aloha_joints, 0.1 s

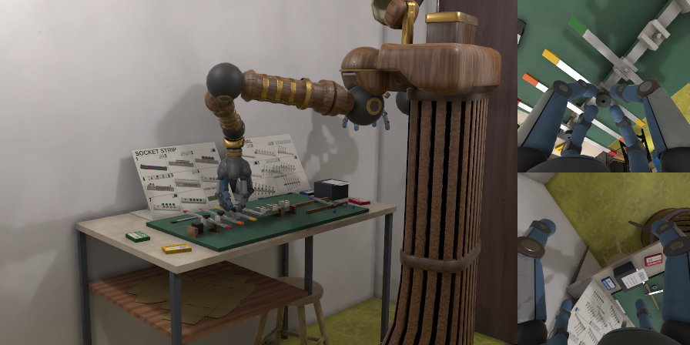R joints 102 116 -95 106 114 -79 -89, 451 -678 318, 0 0 -100, 0 100 0, 195, tips 0 -110 179, 109 0 179, 0 109 179, -109 0 179. L joints 56 101 -111 122 89 -66 132, 564 261 94, 0 0 -100, -38 -92 0, 38, tips 0 29 179, 28 0 179, 0 -29 179, -28 0 179. Torso joints 344. Base. Camera -612 1918 573, 53 -83 -17, -84 -54 0
[0.971, 1.771, -1.940, 2.128, 1.551, -1.155, 2.300, 0.19, 0.000, 0.029, 0.179, 0.028, 0.000, 0.179, 0.000, -0.029, 0.179, -0.028, 0.000, 0.179, 1.778, 2.026, -1.652, 1.850, 1.995, -1.377, -1.558, 1.00, 0.000, -0.110, 0.179, 0.109, 0.000, 0.179, 0.000, 0.109, 0.179, -0.109, 0.000, 0.179, 0.344, 0.000, 0.000, 0.000]

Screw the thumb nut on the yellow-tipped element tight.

[0.975, 1.762, -1.937, 2.133, 1.535, -1.161, 2.700, 0.10, 0.000, 0.019, 0.179, 0.017, 0.000, 0.179, 0.000, -0.017, 0.179, -0.018, 0.000, 0.179, 1.778, 2.026, -1.652, 1.851, 1.994, -1.376, -1.558, 1.00, 0.000, -0.110, 0.179, 0.109, 0.000, 0.179, 0.000, 0.109, 0.179, -0.109, 0.000, 0.179, 0.344, 0.000, 0.000, 0.000]
